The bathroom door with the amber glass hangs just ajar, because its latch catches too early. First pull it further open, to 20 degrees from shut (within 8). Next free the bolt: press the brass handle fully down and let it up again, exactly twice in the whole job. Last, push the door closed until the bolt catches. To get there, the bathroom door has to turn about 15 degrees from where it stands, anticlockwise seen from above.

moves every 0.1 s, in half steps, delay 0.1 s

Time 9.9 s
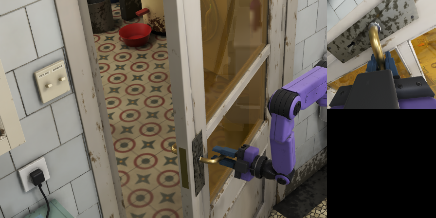C537 R513784565412500548516405529021e558716532

R500490500521500488500
R500496500
R498500499501500498500
R500506497492500504500
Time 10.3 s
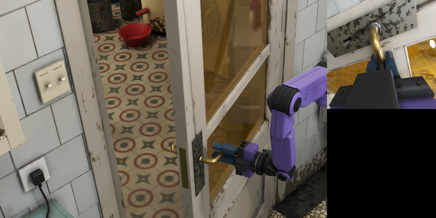C537 R513781565412500548508402515021e558714532

R498512496483500510500
R496518495472500514500
R496522492468500517500
R496522492467500518500
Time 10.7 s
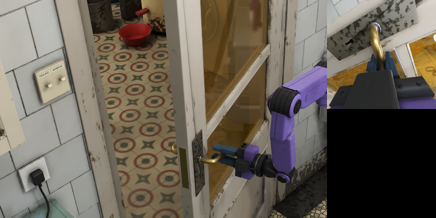C537 R513783565412500548515405527021e558716532

R495522489464500519500
R494522488464500519500
R493520485464500519500
R492520484464500519500
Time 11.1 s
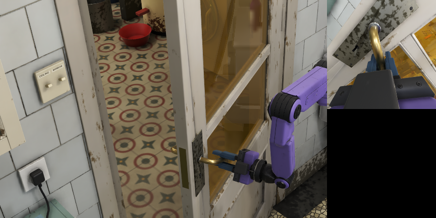C537 R512787563412500548527417549021e559720532

R492518484464500519500
R492516484471500516500
R493512485476500512500
hold
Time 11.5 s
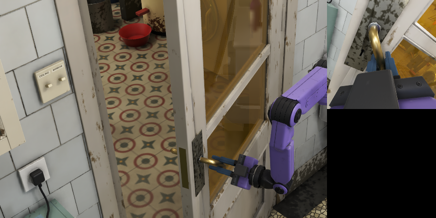C537 R511791561412500548537434566021e559723532

R497506490490498503500
hold
hold
R499502494502498497500
R500498500513498492500
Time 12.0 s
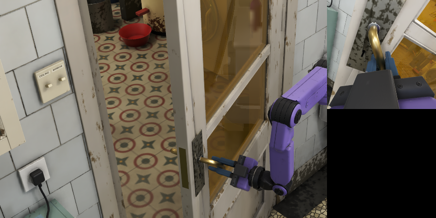C537 R510791561413500548538437568021e559724532

R502492504522498486500
R504490505529498484500
R504488505529498484500
R505486504530500482500
